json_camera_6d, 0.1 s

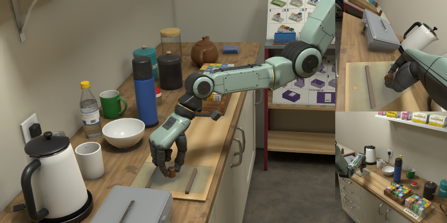R 9 172 1349, 5 91 41, -85 25 -46, 7, tips 19 36 148, 21 72 150, 8 52 87, -13 48 78. Camera 776, -9 -90 -42
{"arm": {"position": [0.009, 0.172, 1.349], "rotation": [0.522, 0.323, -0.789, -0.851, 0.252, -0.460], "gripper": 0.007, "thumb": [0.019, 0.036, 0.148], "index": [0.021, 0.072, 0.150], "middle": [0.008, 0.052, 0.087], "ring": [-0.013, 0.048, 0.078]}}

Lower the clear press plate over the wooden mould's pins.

{"arm": {"position": [0.008, 0.162, 1.344], "rotation": [0.522, 0.323, -0.789, -0.851, 0.251, -0.460], "gripper": 0.000, "thumb": [0.021, 0.051, 0.145], "index": [0.024, 0.059, 0.146], "middle": [0.008, 0.052, 0.084], "ring": [-0.013, 0.048, 0.075]}}
